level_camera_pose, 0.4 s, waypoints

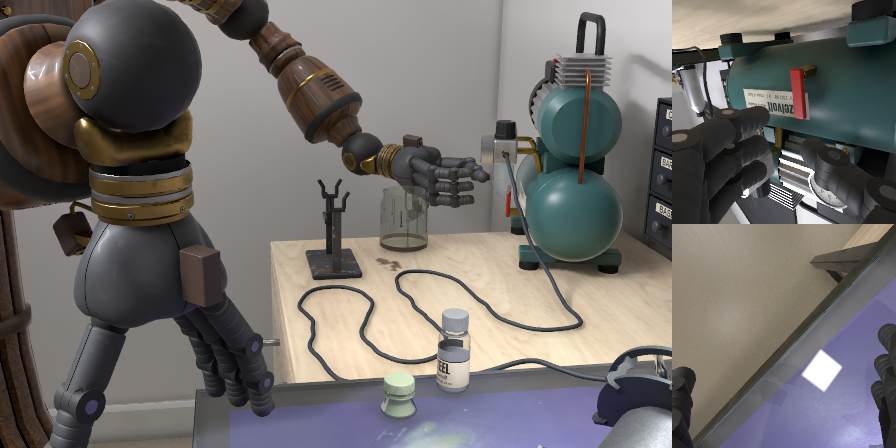R -116 279 475, 0 100 0, 61 0 79, 126, tips 0 -75 145, 23 74 147, 0 74 147, -23 74 147. L 213 303 1259, 71 4 -70, 70 -19 69, 22, tips 0 21 145, 23 -19 147, 0 -19 147, -23 -19 147. Camera 356, 0 28 96, 100 0 0
R471570369500600500561500579126t500500500i500500500m500500500r500500500 L553576565571504430570481569022t500500500i500500500m500500500r500500500

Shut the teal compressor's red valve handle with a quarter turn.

L554577563575505434566488574023
